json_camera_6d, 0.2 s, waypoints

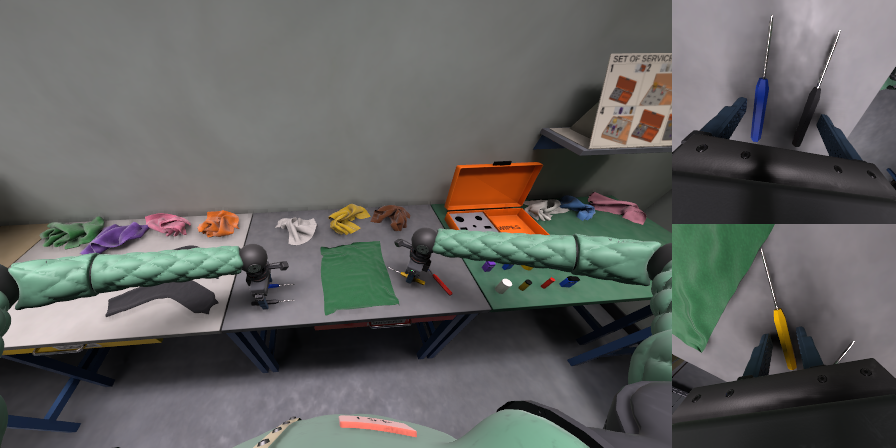R 294 204 882, 0 72 70, 50 -61 62, 35. L -255 254 829, 0 72 70, 8 70 -71, 99. Base. Head -5 44. Camera 1582, 0 -71 -70
{"right": {"position": [0.294, 0.204, 0.882], "rotation": [-0.866, -0.350, 0.358, 0.501, -0.605, 0.619], "gripper": 0.035}, "left": {"position": [-0.255, 0.254, 0.829], "rotation": [0.996, -0.059, 0.059, 0.084, 0.696, -0.714], "gripper": 0.099}, "base": [0.000, 0.000, 0.000], "head": [-0.088, 0.767]}

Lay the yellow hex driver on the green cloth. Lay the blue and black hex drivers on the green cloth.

{"right": {"position": [0.294, 0.207, 0.885], "rotation": [-0.866, -0.351, 0.357, 0.500, -0.607, 0.618], "gripper": 0.035}, "left": {"position": [-0.255, 0.257, 0.833], "rotation": [0.996, -0.060, 0.059, 0.084, 0.697, -0.712], "gripper": 0.099}, "base": [0.000, 0.000, 0.000], "head": [-0.088, 0.767]}
